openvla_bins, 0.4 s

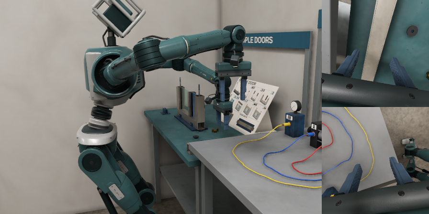R 245 -34 1057, 4 97 22, -100 5 -5, 59. L 294 88 1476, 4 97 23, -27 -21 94, 65. Base. Camera 546, -4 -97 -22

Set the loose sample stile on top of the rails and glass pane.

128 128 128 128 128 128 136 146 160 141 126 126 127 172 128 128 128
